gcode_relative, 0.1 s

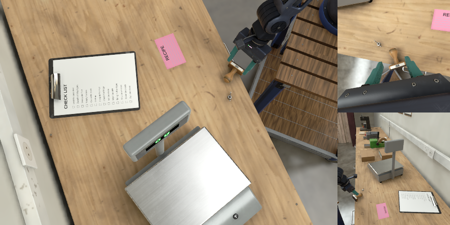R 464 348 980, 16 39 -91, 93 -38 0, 60. Camera 510 882 2115, 9 -24 -97, -92 -38 1

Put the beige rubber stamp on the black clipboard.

G91 G1 X1.1 Y4.7 Z-8.2
